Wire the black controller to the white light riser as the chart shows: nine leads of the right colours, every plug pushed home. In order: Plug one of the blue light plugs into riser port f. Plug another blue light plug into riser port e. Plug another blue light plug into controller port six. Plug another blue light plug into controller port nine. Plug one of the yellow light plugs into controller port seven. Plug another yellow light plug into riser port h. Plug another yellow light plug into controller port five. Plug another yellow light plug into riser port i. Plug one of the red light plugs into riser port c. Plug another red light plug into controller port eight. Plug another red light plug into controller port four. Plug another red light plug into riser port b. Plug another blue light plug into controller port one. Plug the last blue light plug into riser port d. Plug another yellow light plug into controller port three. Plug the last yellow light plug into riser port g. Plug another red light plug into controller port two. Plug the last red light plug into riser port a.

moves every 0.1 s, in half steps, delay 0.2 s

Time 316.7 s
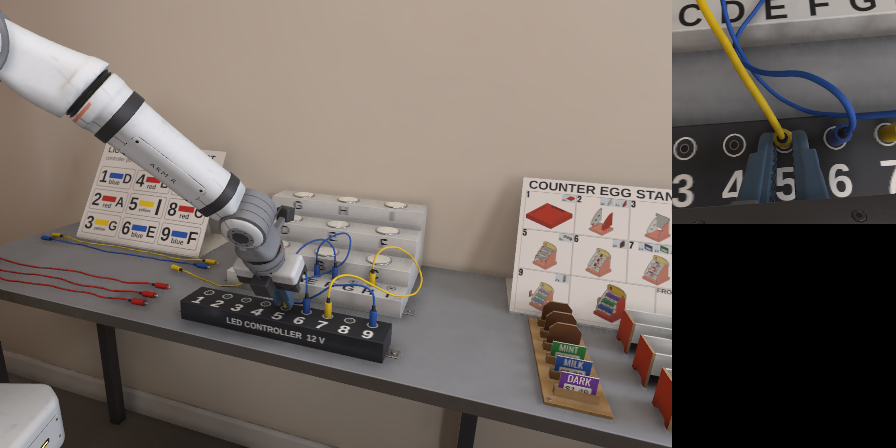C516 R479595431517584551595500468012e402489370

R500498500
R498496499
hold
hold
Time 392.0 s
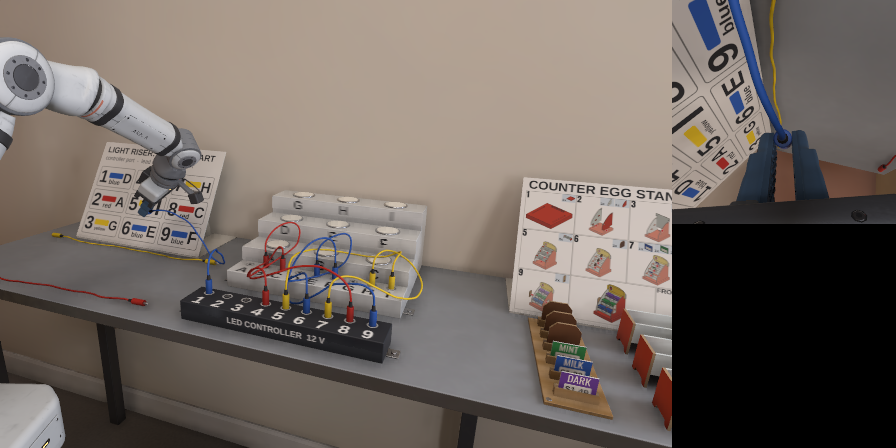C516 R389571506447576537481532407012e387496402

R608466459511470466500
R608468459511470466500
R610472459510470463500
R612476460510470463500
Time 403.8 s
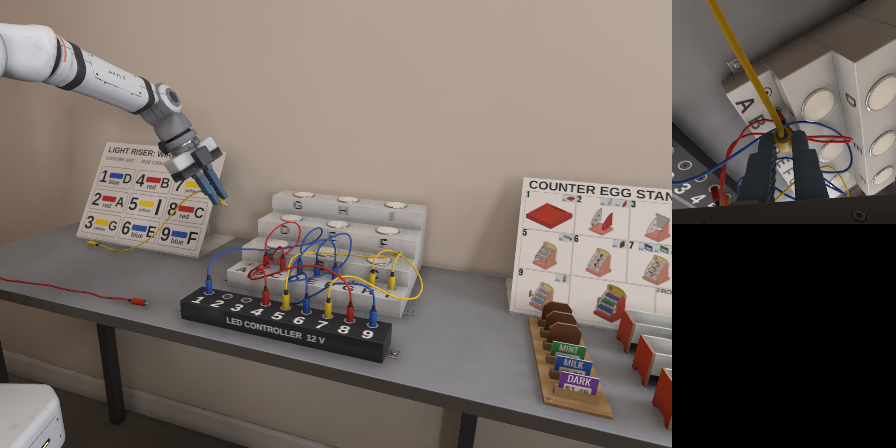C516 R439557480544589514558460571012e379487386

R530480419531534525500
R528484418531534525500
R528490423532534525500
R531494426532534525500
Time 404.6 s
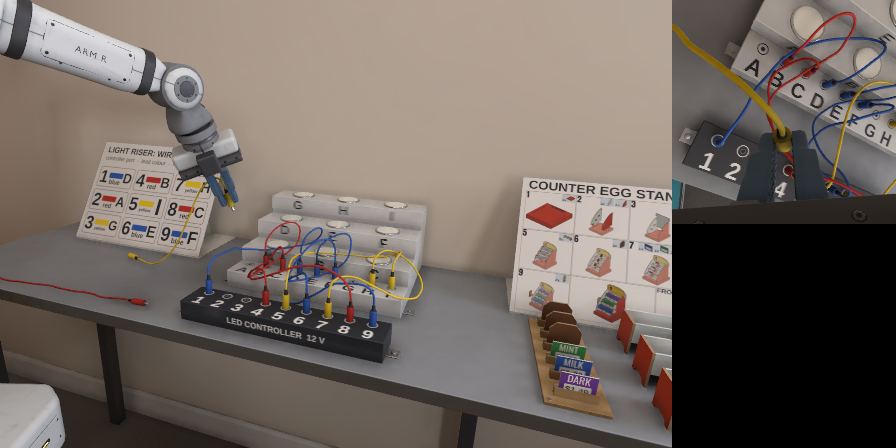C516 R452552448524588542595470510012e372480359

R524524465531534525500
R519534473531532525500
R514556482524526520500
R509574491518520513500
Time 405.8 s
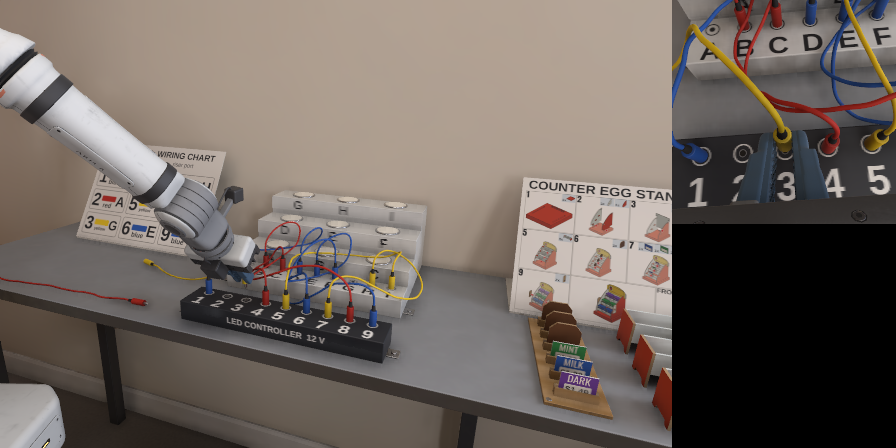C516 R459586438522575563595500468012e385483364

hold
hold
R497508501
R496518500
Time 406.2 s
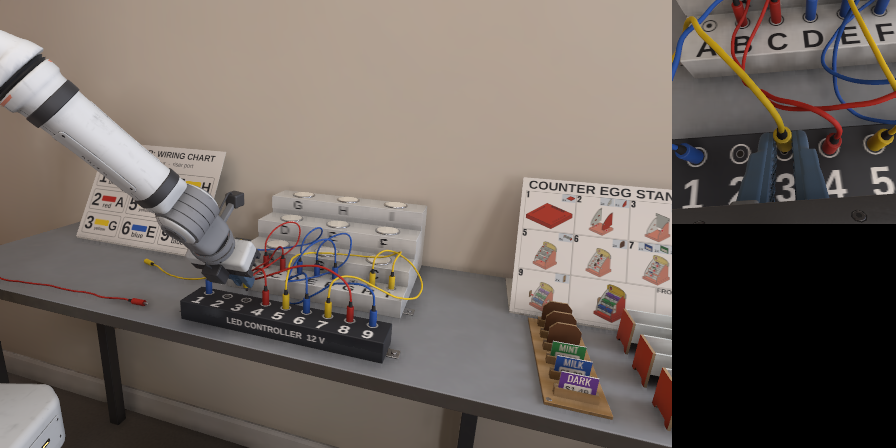C516 R459587438522575563595500468012e386483364

R497520501
R500518500
R500518500
R500518500
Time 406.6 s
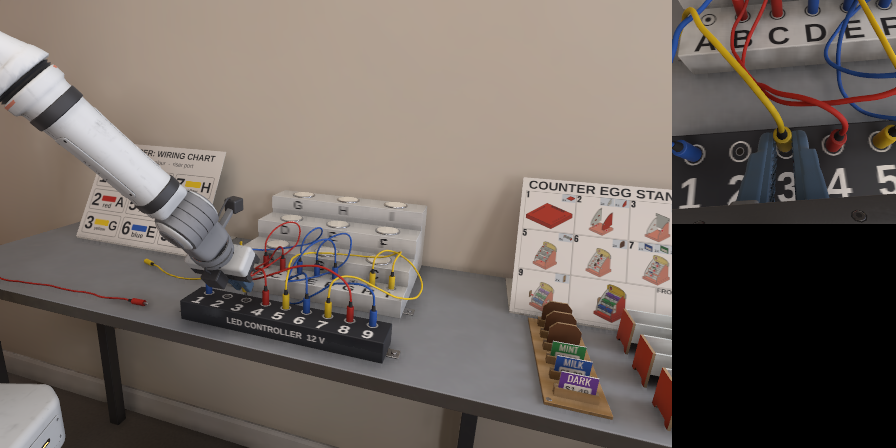C516 R459590438522575563595500468012e388484366

R500520500
R499524497
R499522497
R501516498
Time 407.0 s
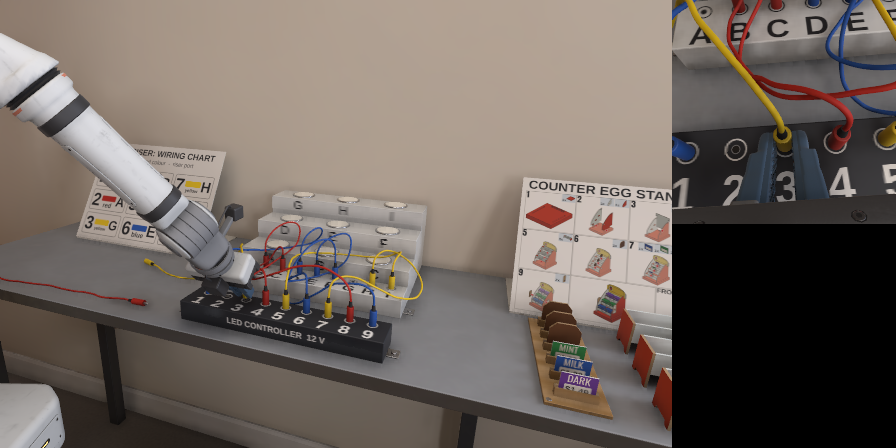C516 R459593438522574564595499468012e390484367

R499502497
R499496497
hold
R499494497
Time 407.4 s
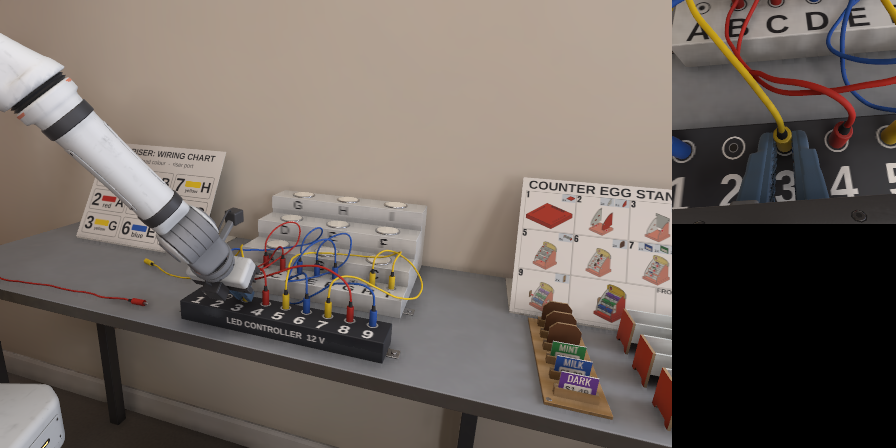C516 R459594438522574563595500468012e390484367

hold
hold
R498498499
hold
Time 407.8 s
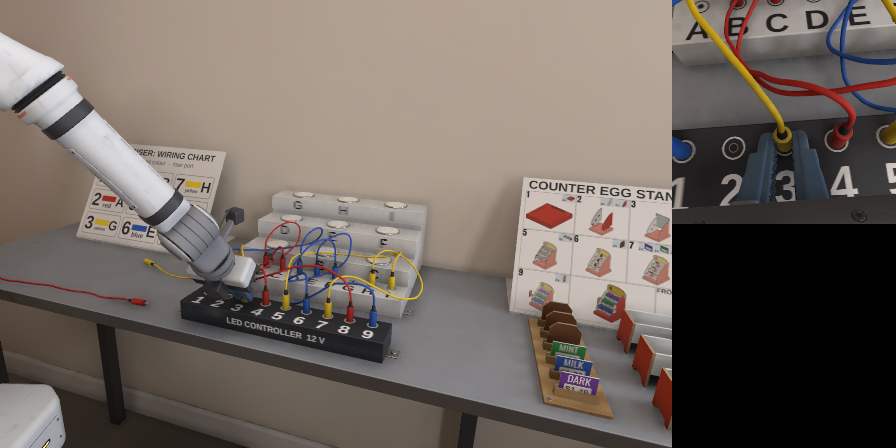C516 R459594438522575563595500468012e390484367

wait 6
R500500500500500500513
hold
hold
hold
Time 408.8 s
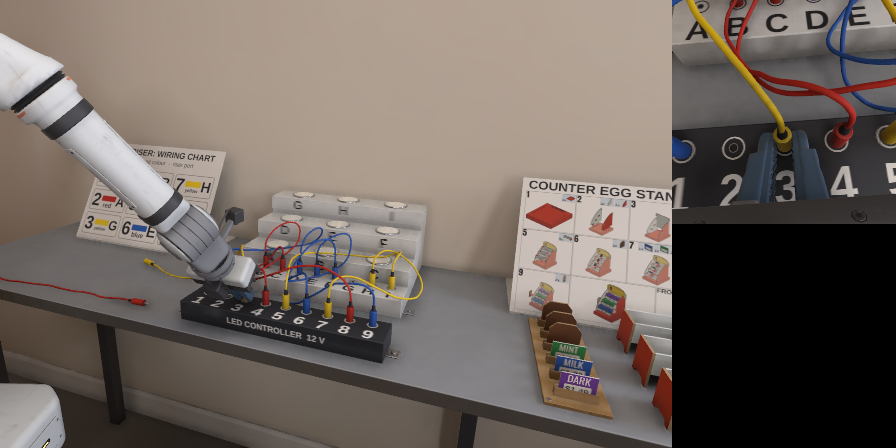C516 R459594438522575563595499467012e390484367

hold
R498494495
R495486487
R493468482
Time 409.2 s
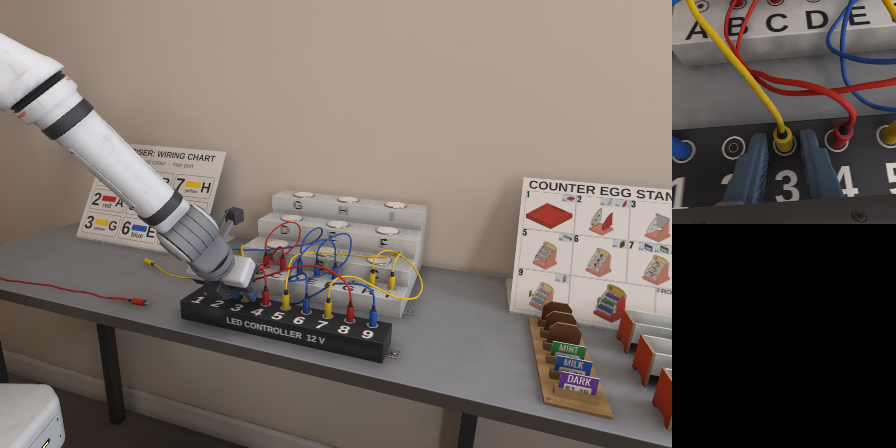C516 R459594438522575563595499468025e390484367

R493450477
R492428479
R495408487
R495402496499502506500
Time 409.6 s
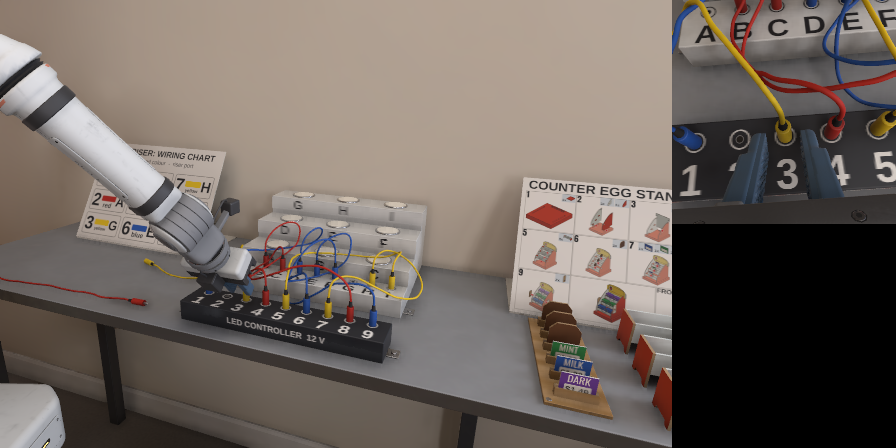C516 R457586434522575563595499467025e381482361

R496406500497508512500
R490420509495514522500
R480440515492522532500
R472458523489528539500
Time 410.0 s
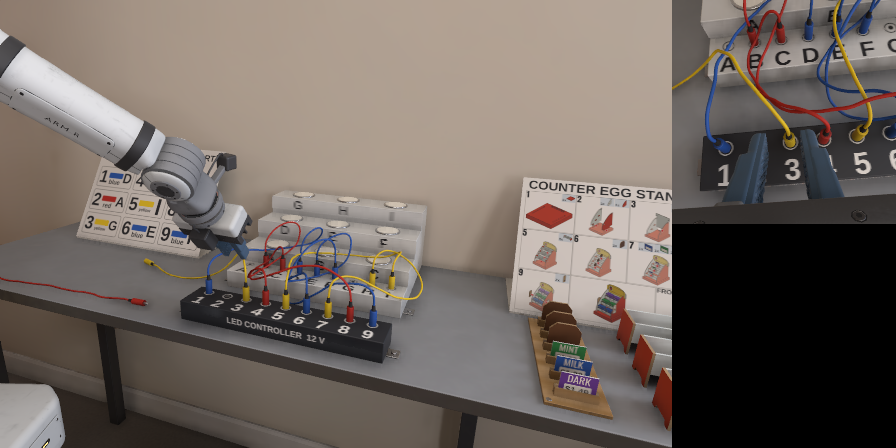C516 R456566433520577561593504464025e371480356

R464468532488530543500
R456476539488530543500
R452482544489532543500
R446486548489532543500
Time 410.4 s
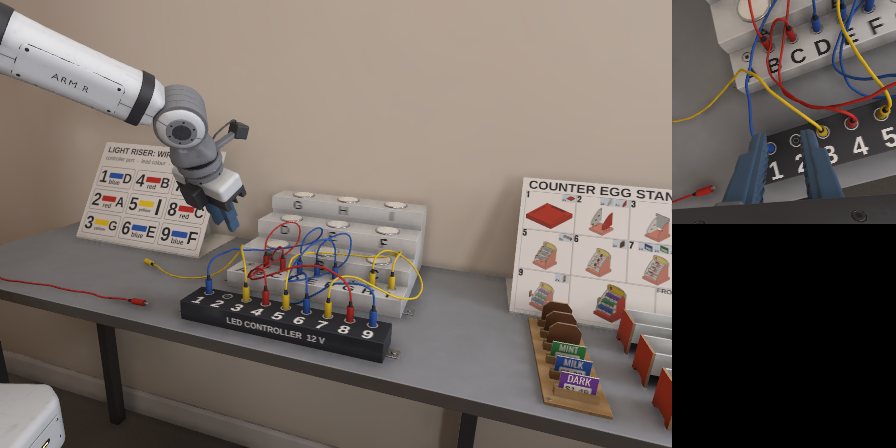C516 R450557439508585551579526445025e372480357

R441490553489530543500
R440494556489530543500
R439496558489530543500
R436500559489530543500
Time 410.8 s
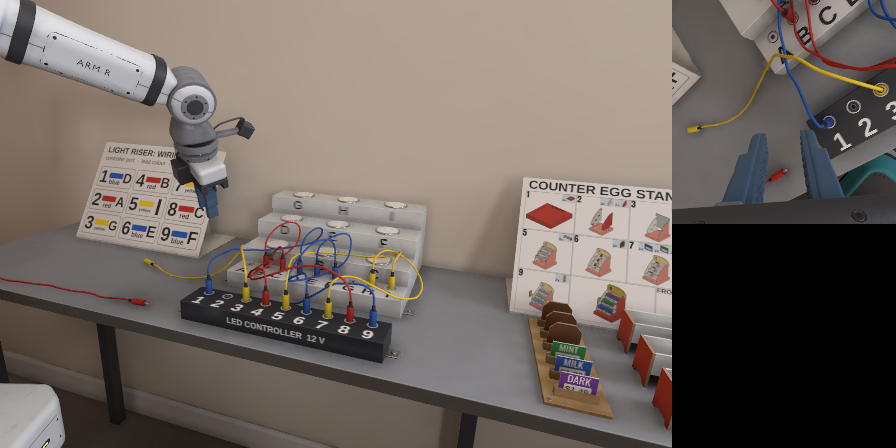C516 R438554450492589544553541426025e377481363

R435504561489530543500
R435508561489530543500
R435512563489530543500
R434516565489530543500
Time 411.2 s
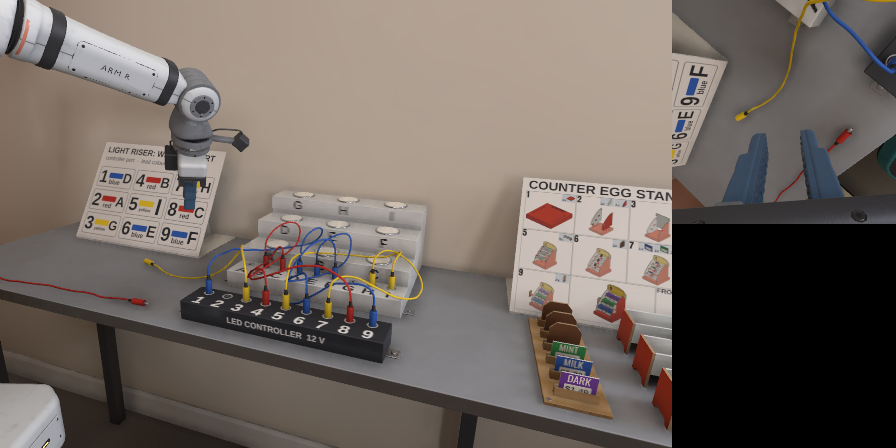C516 R424554463473587540521546414025e381483371

R436520565489530543500
R436526564489532543500
R438532564489532543500
R439538563489530543500
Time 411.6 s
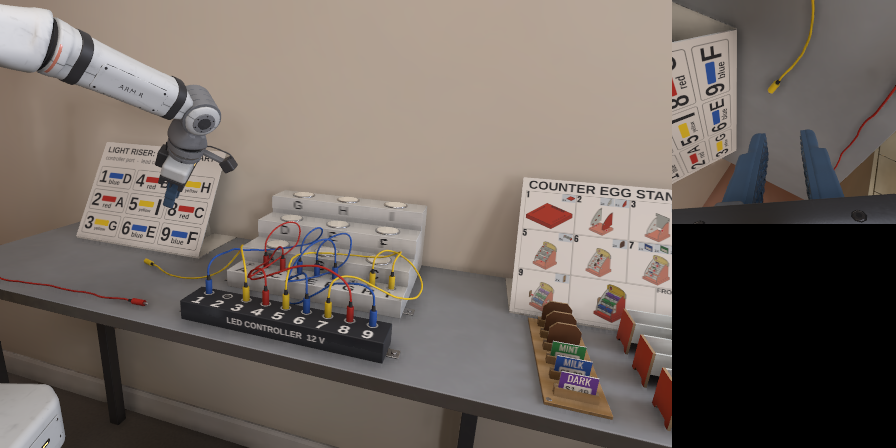C516 R410558477455580541486539409025e385486381

R442548562489530543500
R446558557490532542500
R450568554490532542500
R459576547492528538500
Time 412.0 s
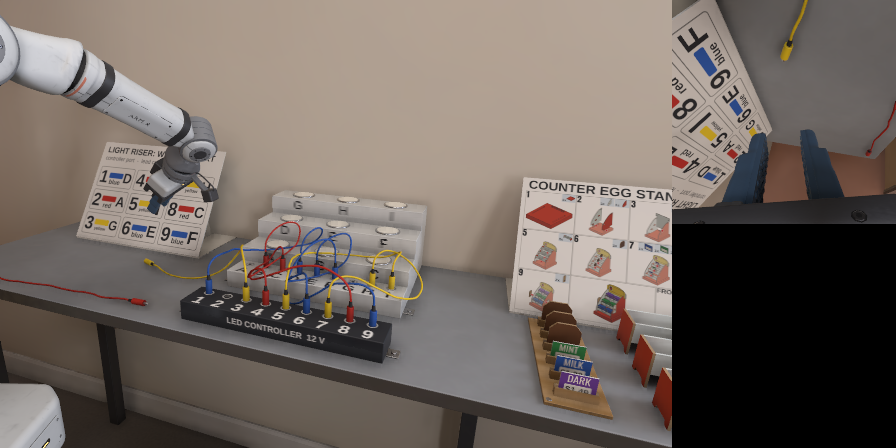C516 R396569492441565547452519414025e388491391

R468582538493522530500
R478580525495516520500
R486574516497510512500
R494558508
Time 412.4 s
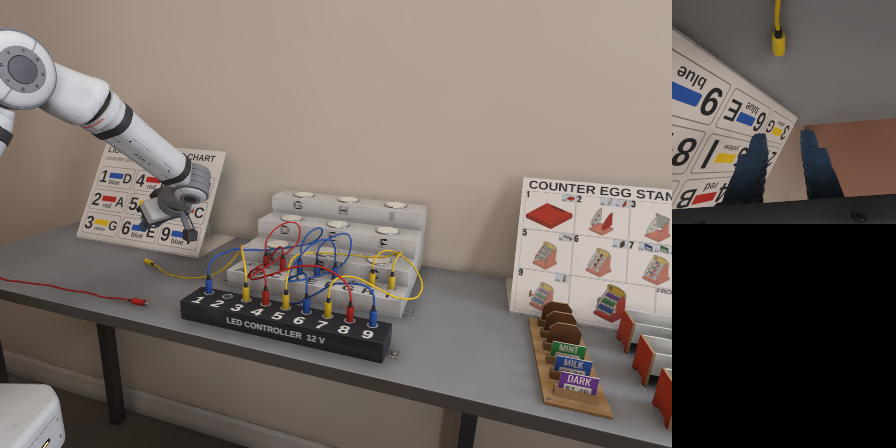C516 R389584500436555554437503422025e391498403

R498540504
R500522500
R500508500
hold
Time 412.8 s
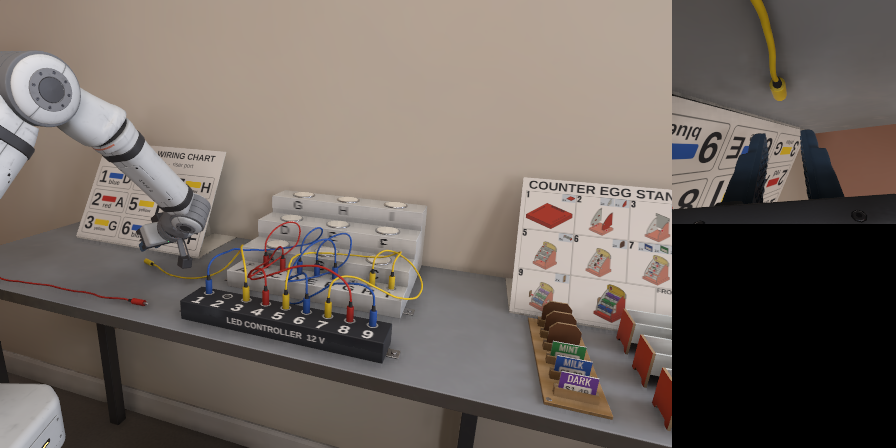C516 R387595501436553555435500424025e393502408

hold
R500502500
R496510505
R491522511502500501500
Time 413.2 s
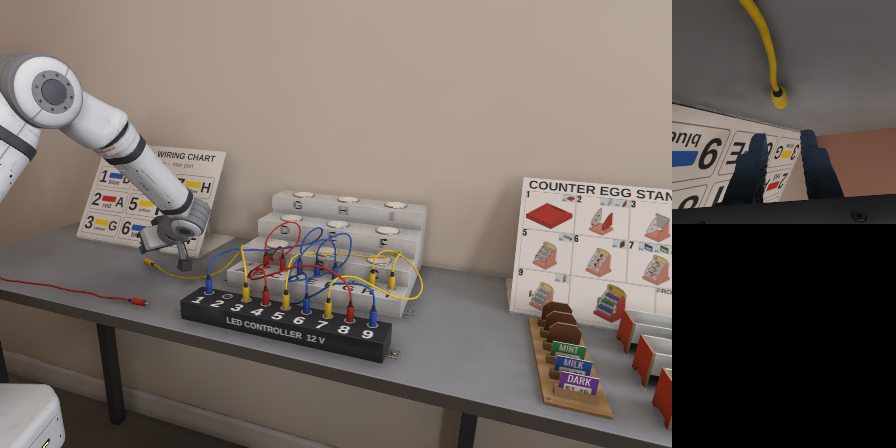C516 R387595501436553555435500424025e393502408

R490532513
R492536512500498500500
R495532506
R498522504
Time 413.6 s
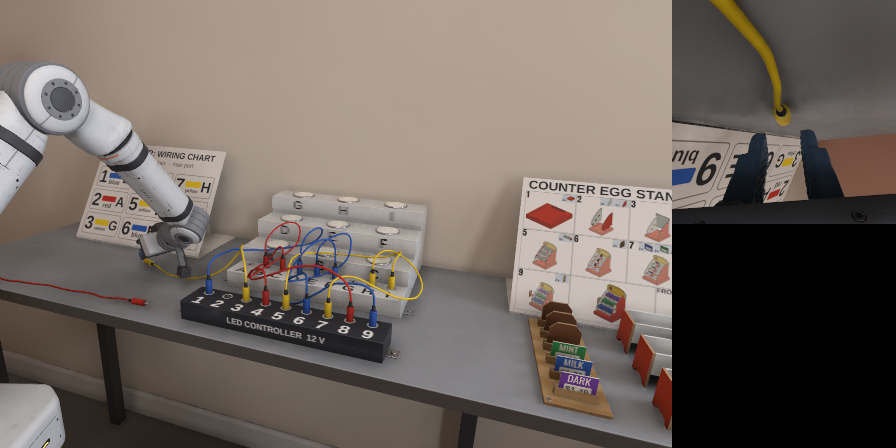C516 R386602504435553555435500424025e394505412

R500512500
hold
hold
R501502498500500500475
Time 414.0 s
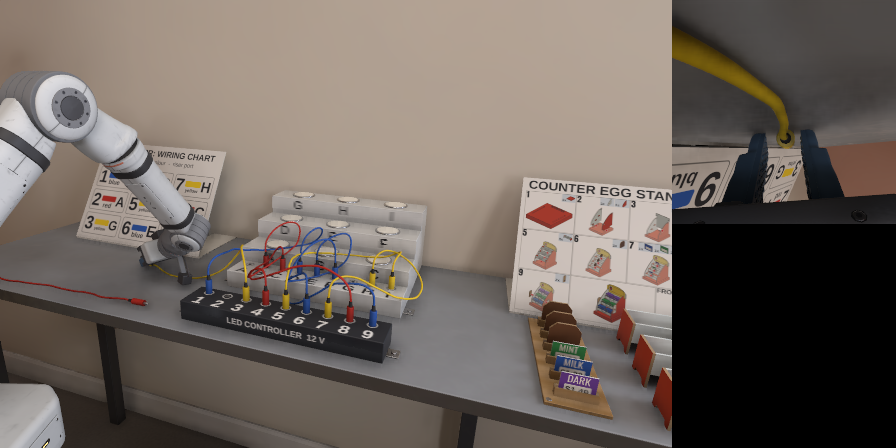C516 R385605504435553555436500424025e395507414

hold
hold
R502502501
hold
hold
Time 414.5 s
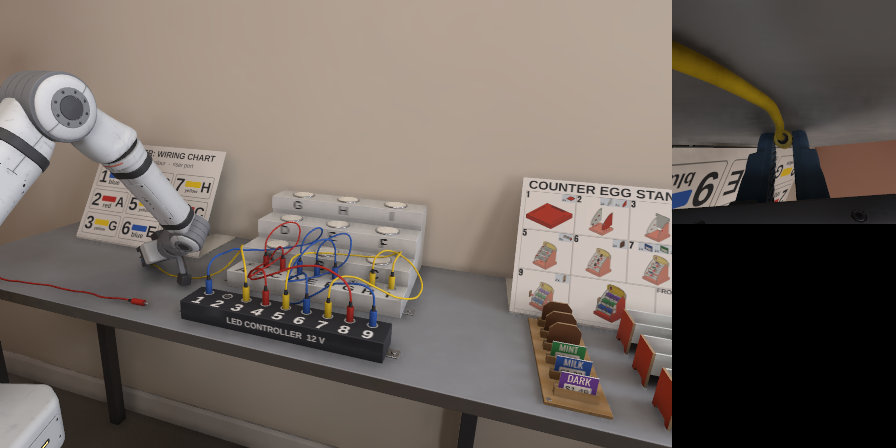C516 R385605504435552555436500423011e395507414

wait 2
R501490503
R502472501
R503442497501498498500
R510416493502496495500
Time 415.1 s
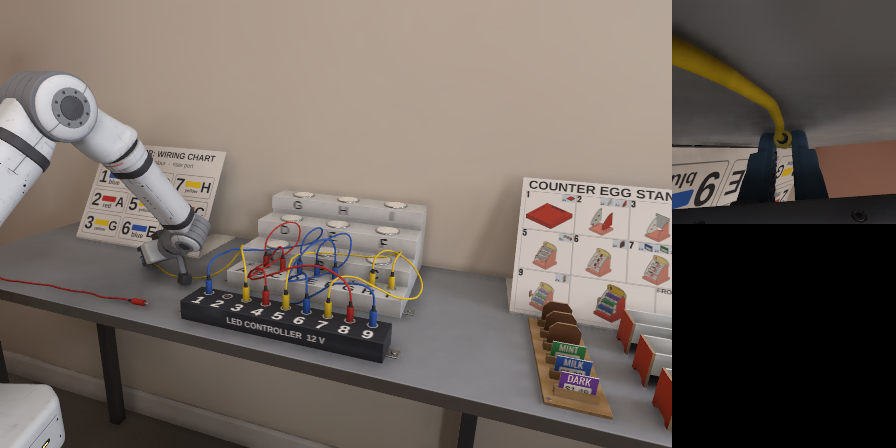C516 R385602504435553555436500424011e394506412

R519400491503490488500
R530394487504484482500
R544398485506480476500
R555404479508478473500
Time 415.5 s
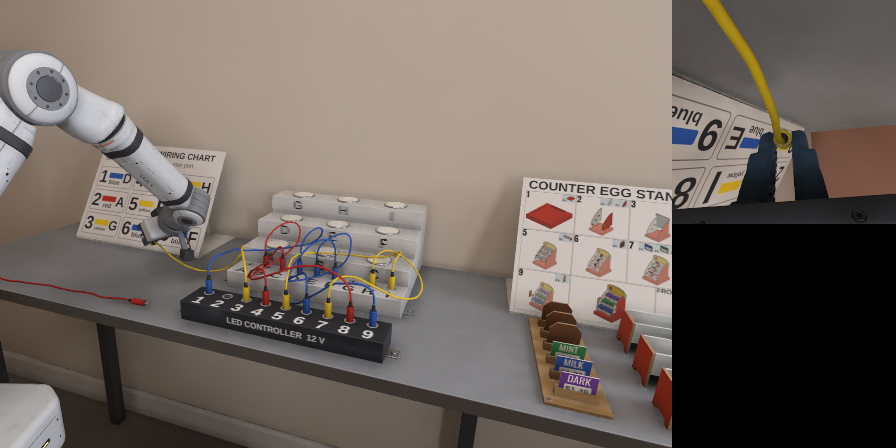C516 R388585503436556552440505420011e391498403

R569412474509474471500
R578420472508472468500
R588432469508472467500
R595442468509470465500
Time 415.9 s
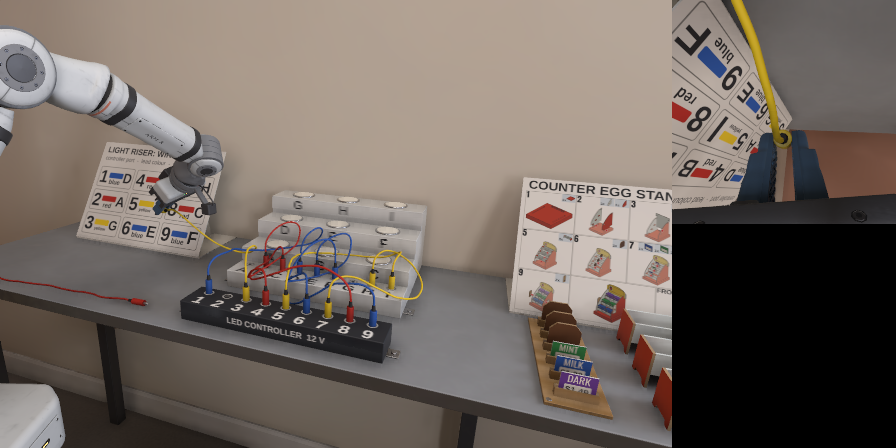C516 R402565498440566545458521412011e392494396

R601452464509470465500
R606460464509470465500
R608466465509470465500
R610474464510468463500
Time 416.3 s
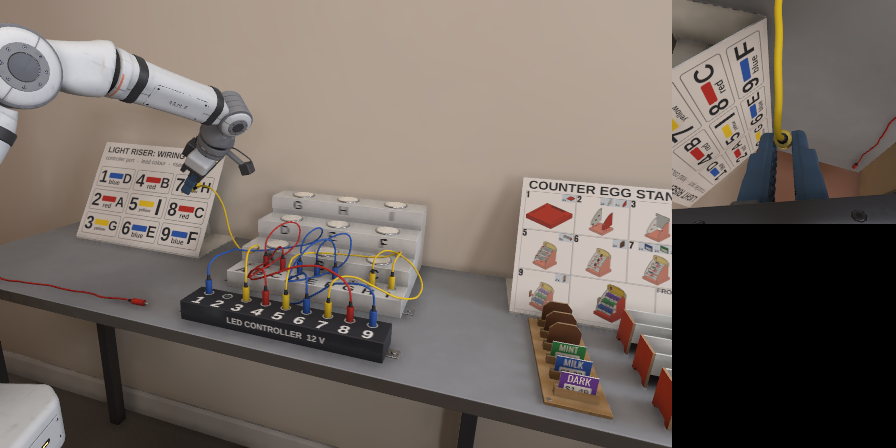C516 R425552489451579537489536407011e397495394

R613482463510468463500
R615486464510470463500
R617492465510470463500
R617496465511468461500
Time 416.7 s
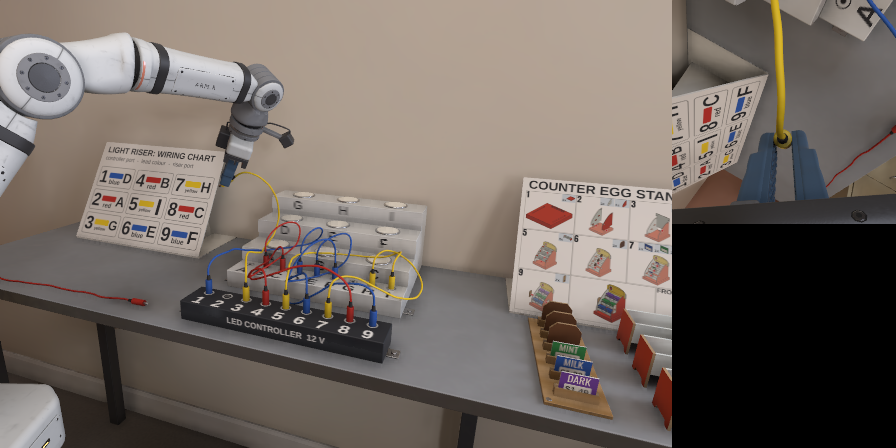C516 R450547481466588533521541411011e405499394

R617502465511468461500
R617506465511466461500
R616512466512466459500
R613518467512466459500
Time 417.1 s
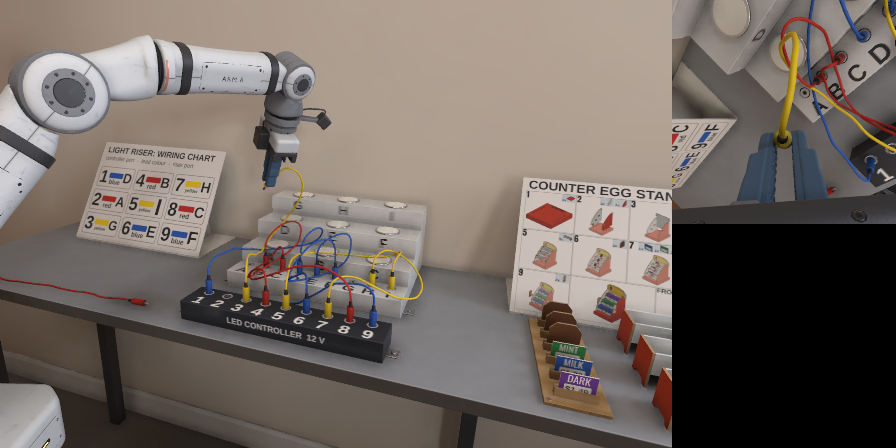C516 R472546474481592534548539422011e414503394

R606522469512466457500
R600528472512466457500
R589532476510468458500
R576540481510468458500
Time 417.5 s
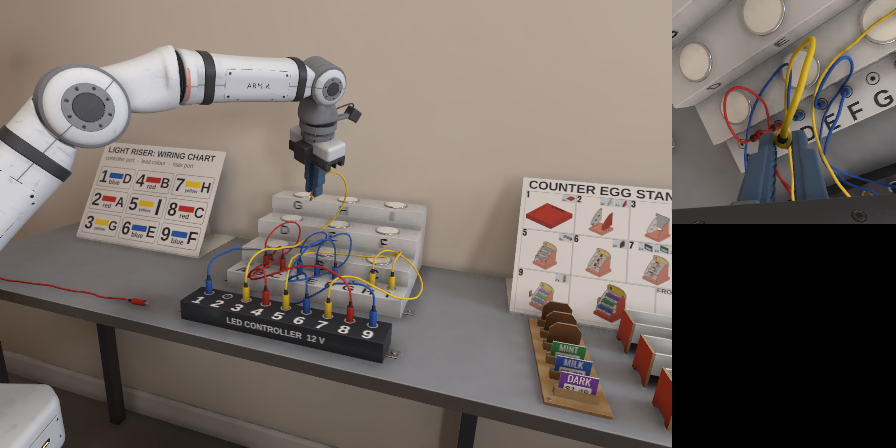C516 R495550466500592539577525441011e420506390

R556554488510470463500
R536568494509476469500
R519588497506486481500
R506600501504492491500
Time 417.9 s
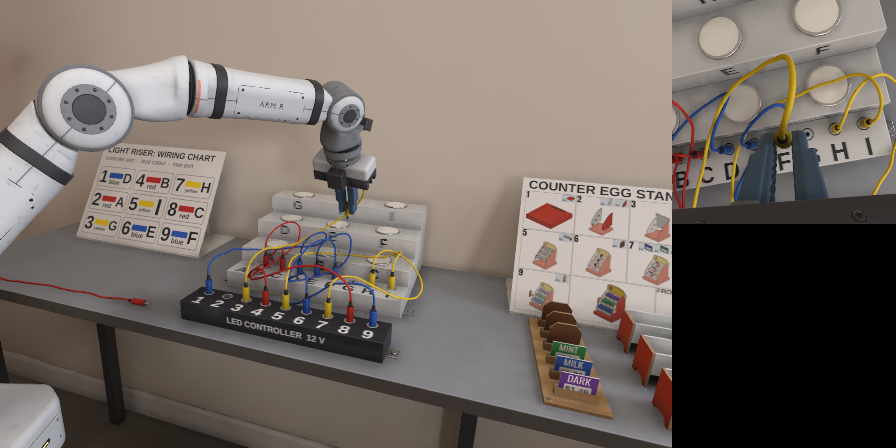C516 R510560462515587547592505462011e422505386

R502596501
R500584500
R500558500
R500532500
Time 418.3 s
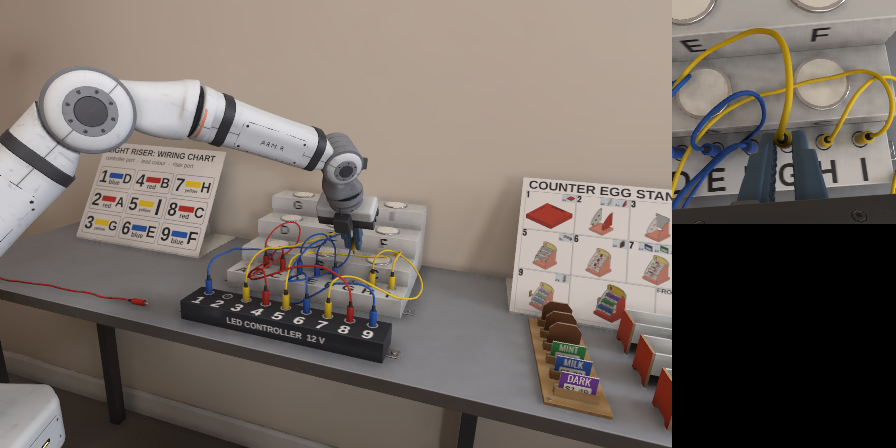C516 R512581462518585550595500467011e424508387

R500514500
R498504499
hold
hold
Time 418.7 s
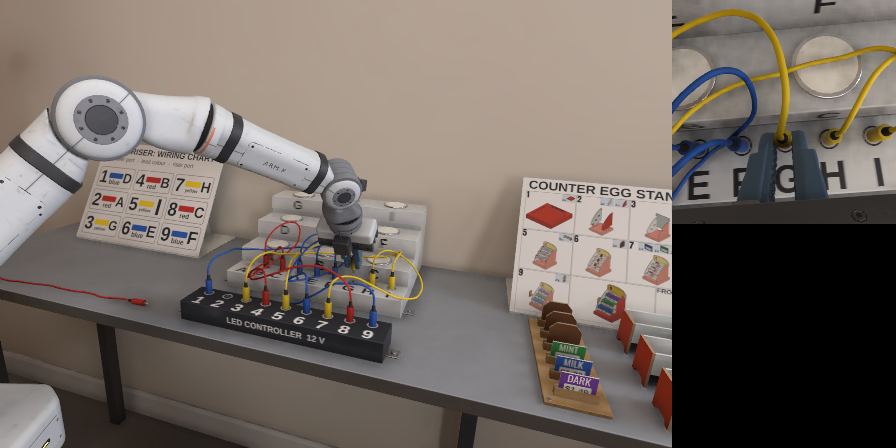C516 R512587462518585550594500467011e425509388

R499510502
R501520503
R502522501
R500516500
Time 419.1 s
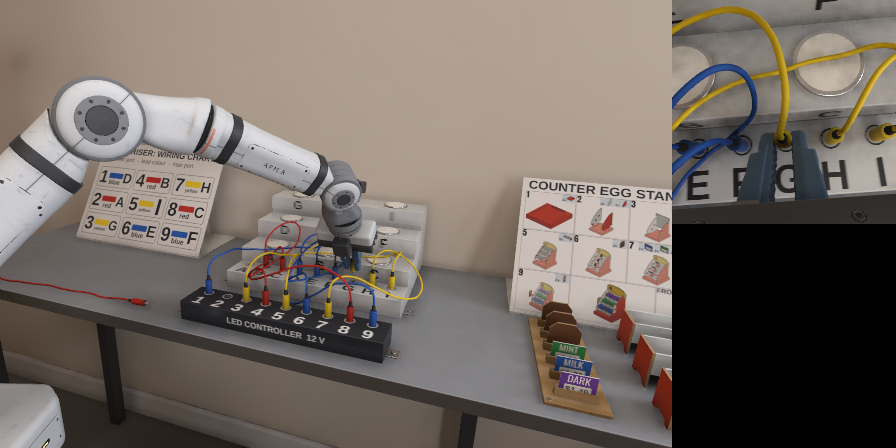C516 R512589463518585550594500467011e426509388

R498514499
R500518500
R500524500
R500530500
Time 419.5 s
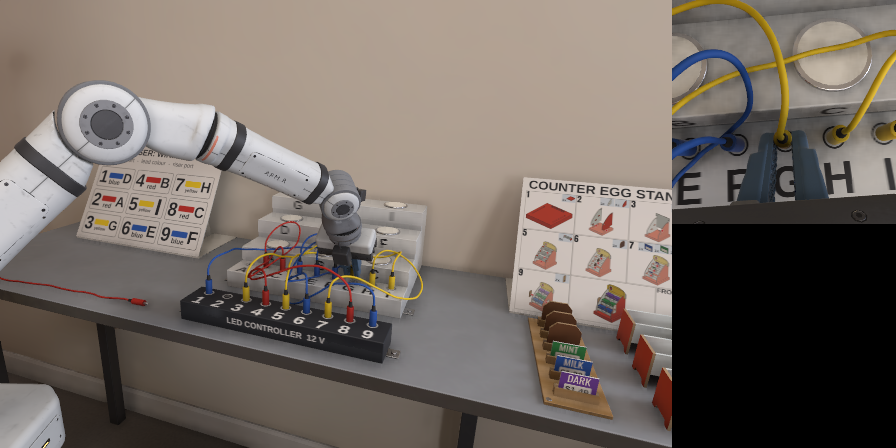C516 R512592463518584550594499467011e426510389

R500528500
R500522500
R498506499
R498498499
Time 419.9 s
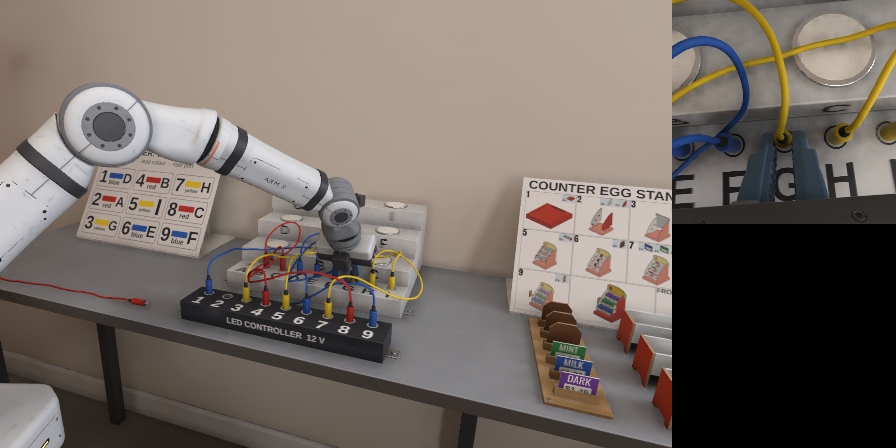C516 R512594463518584551594499467011e427511389

R498496499
hold
hold
R498496499500500500513
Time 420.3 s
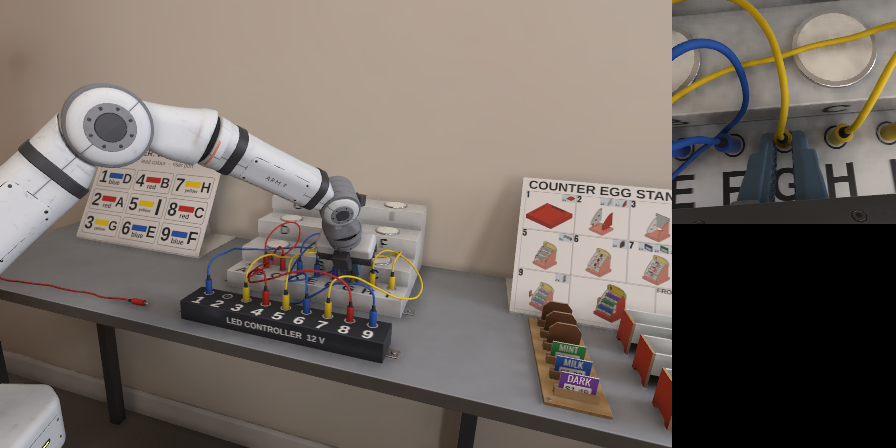C516 R512594463518585550594500467011e427511389

hold
hold
hold
hold
hold
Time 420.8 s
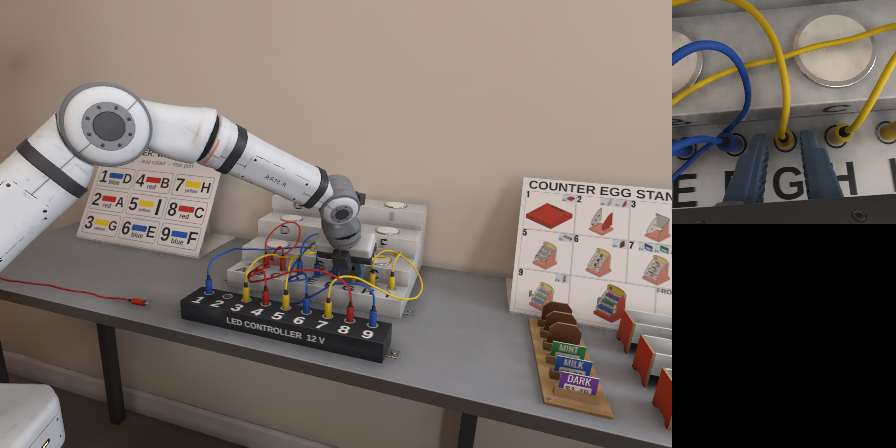C516 R512594463518585550594500467024e427511389

R500496496
R498490490
R495474482
R491454476
R492428479
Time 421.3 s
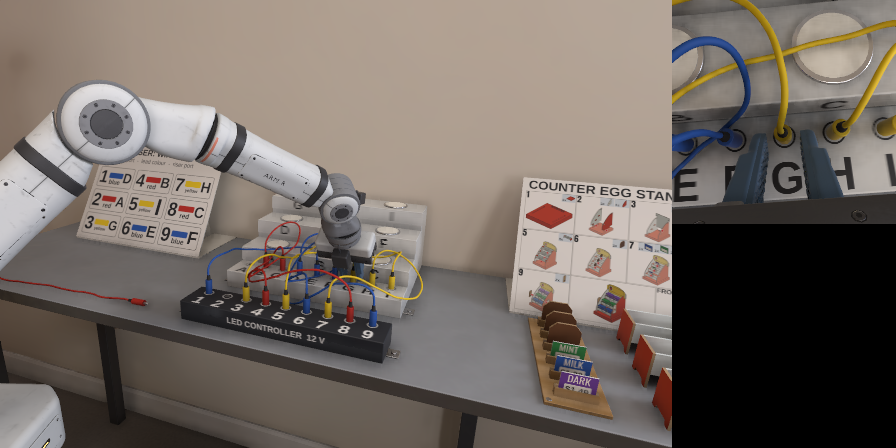C516 R511592461518585550594500467024e426509388

R493406486
R496398494496498498500
R495400498493494497500
R486416498485488493500
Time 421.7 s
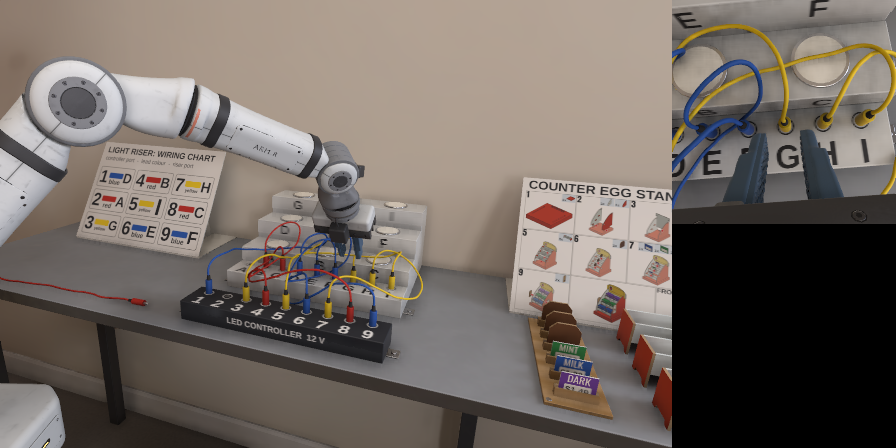C516 R510573457518585549595499467024e420503384

R470438493475480487500
R453454492468474483500
R435464493462472481500
R421470491461470480500
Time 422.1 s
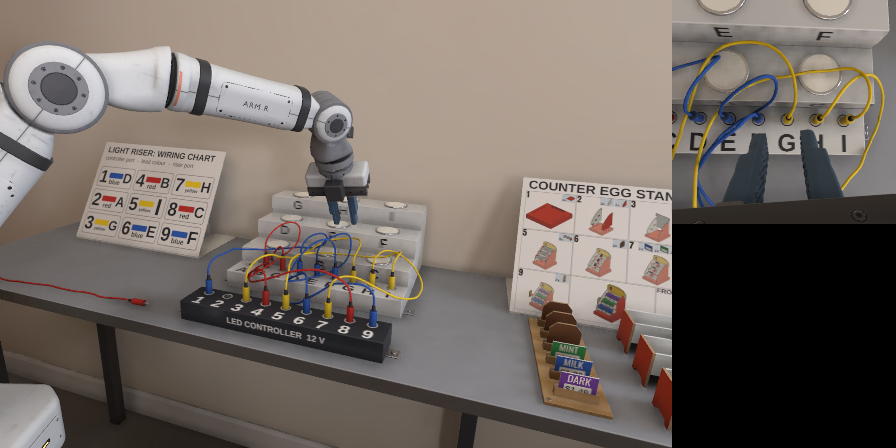C516 R504559456520591537597486482024e414499384

R408472490461468480500
R401474491460468482500
R397478491458470481500
R392482491461470480500
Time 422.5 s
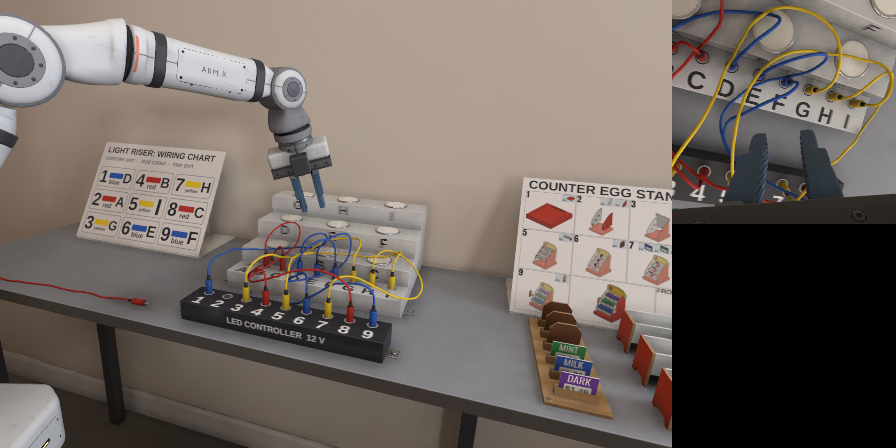C516 R485552454527595515595471511024e400492383

R388486491461470480500
R388490491462470483500
R388496491462470483500
R388502491462470483500
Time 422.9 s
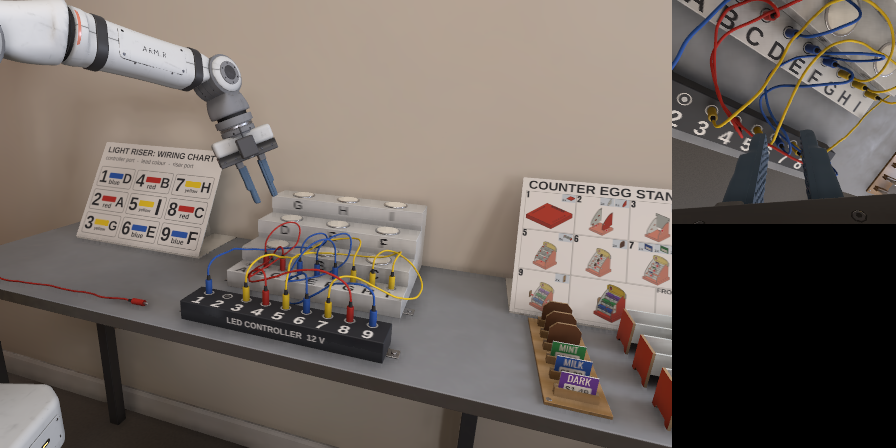C516 R459549453541591493583466545024e385486380

R389508494462472483500
R391516495462472483500
R393524494464472482500
R395534495464472482500
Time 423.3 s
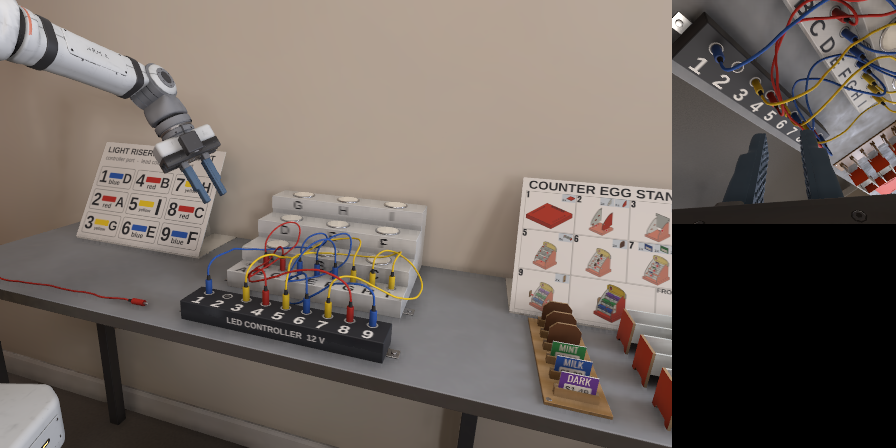C516 R438551451555582481568470568024e374484377

R401546495463472484500
R408558496465474484500
R416568497467474485500
R428578499469476486500
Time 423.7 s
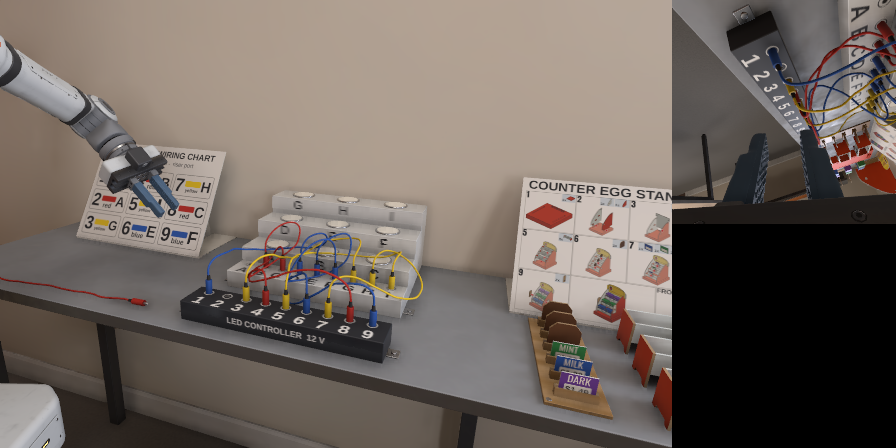C516 R416560450570567475548483586024e367484380

R441586500474480489500
R457586498480486491500
R470584500486490496500
R480578500492494499500
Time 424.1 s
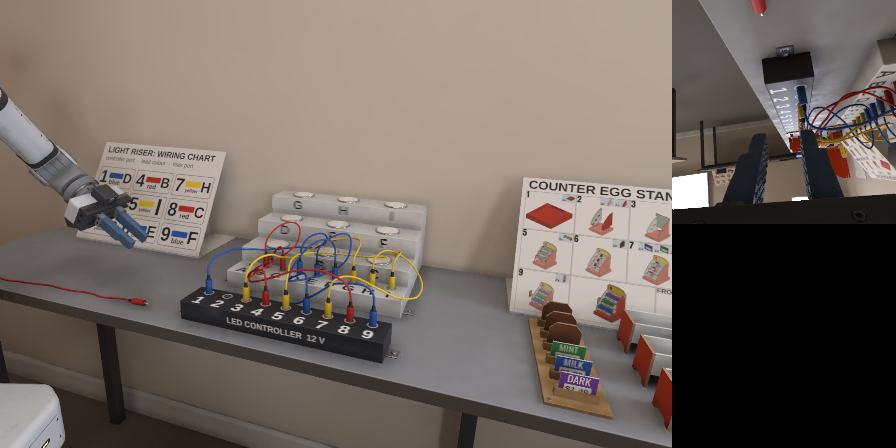C516 R403577450580555474533497594024e362488392

R487572499
R492560499
R496544500
R498524499
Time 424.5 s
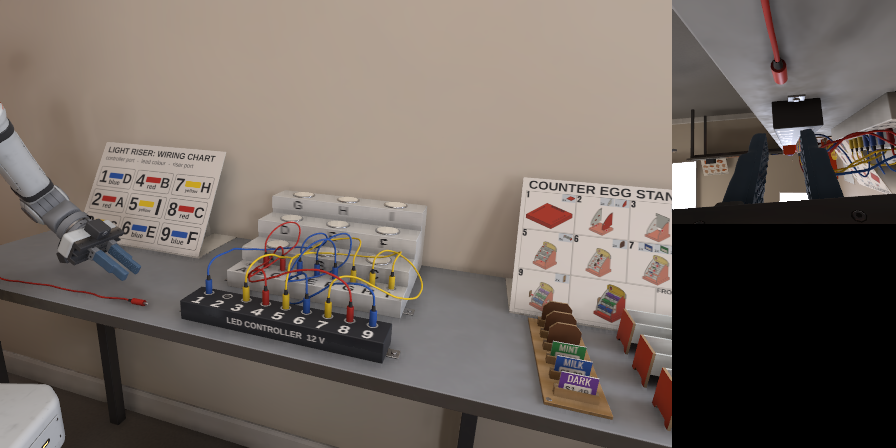C516 R400592450581553474531500595024e359493402

R500508500500500500500
hold
hold
R507510499
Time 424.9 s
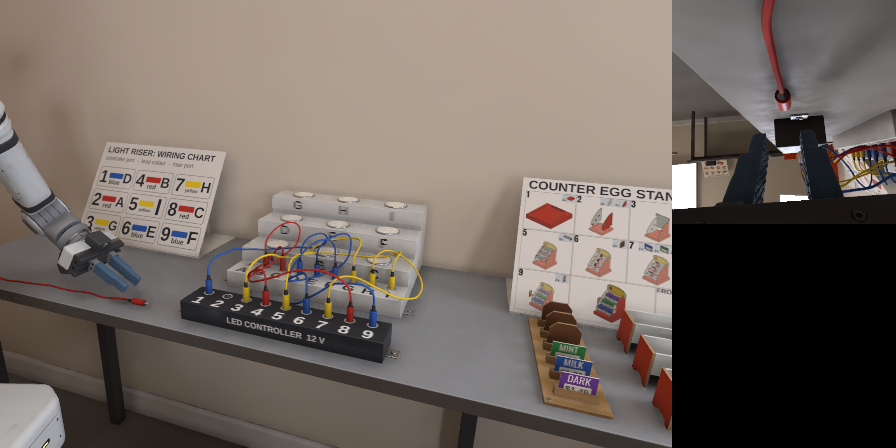C516 R400596450581553474531500595024e359495404

R514522498
R519532497500498500500
R517534497
R511530496
R503522499
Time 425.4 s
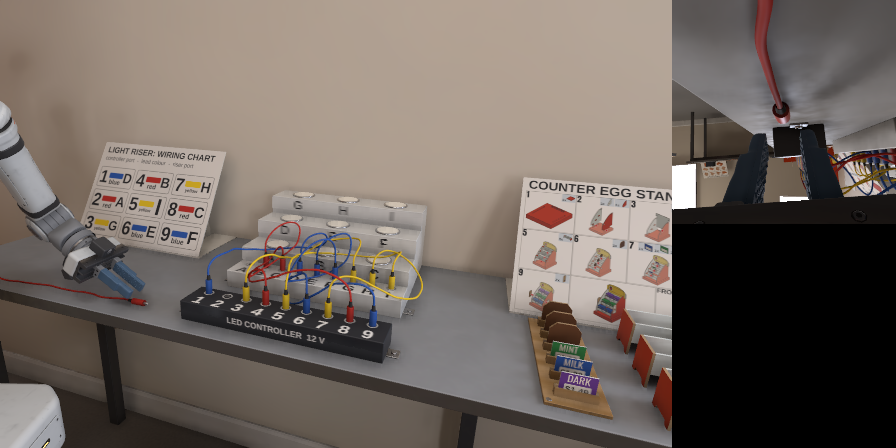C516 R403601450581553475530500595024e360497408

R500510500
R500504500
R500504500502500501476
hold
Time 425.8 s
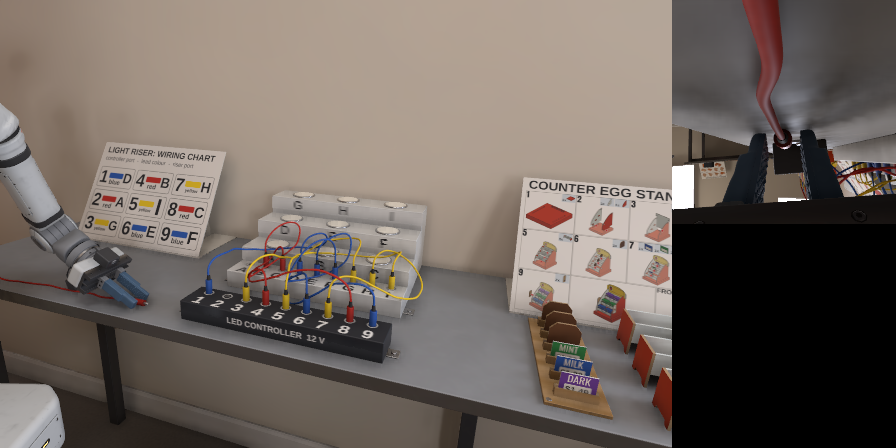C516 R404604449581553475530500595024e360498409

hold
hold
hold
hold
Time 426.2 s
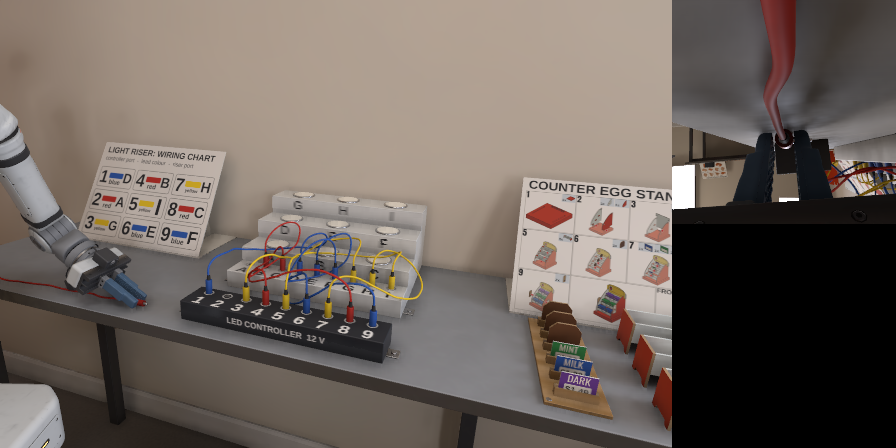C516 R403604449581552474530500595012e360498409

hold
hold
hold
R501500503
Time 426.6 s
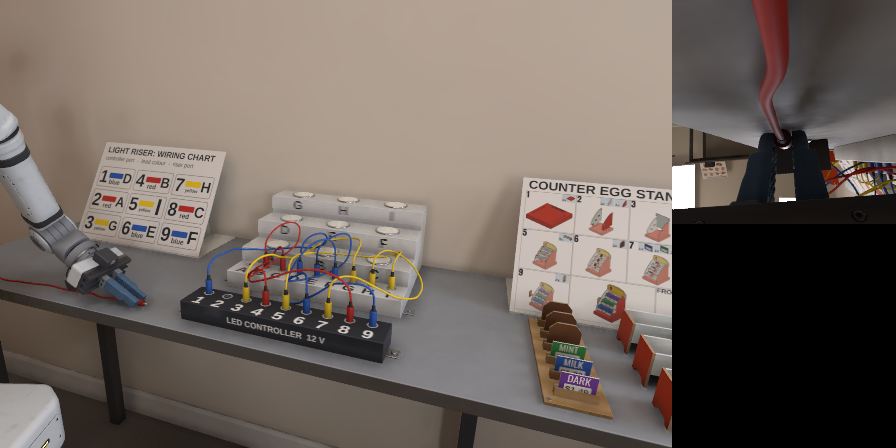C516 R403604449581553474530500595012e360498409

R503490503
R504474502502500501500
R506444496507506503500
R511418494516514509500
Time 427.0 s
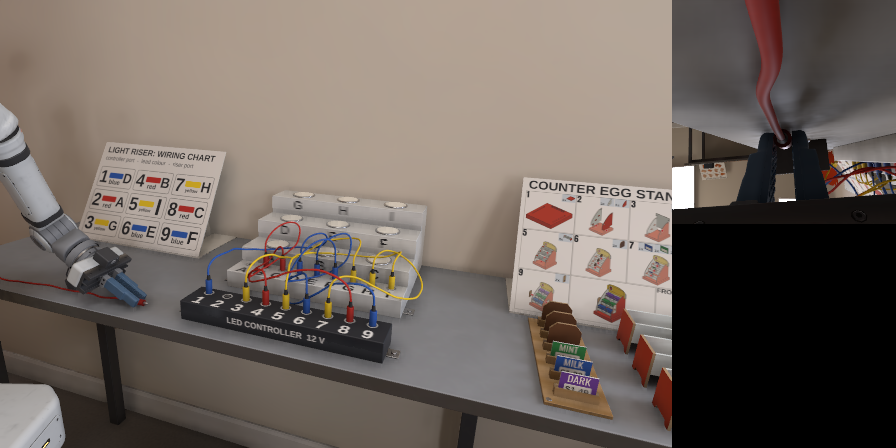C516 R404602449581553475530499595012e360497407

R522406490527522514500
R529408489534528517500
R536416488538530519500
R541424486539532520500
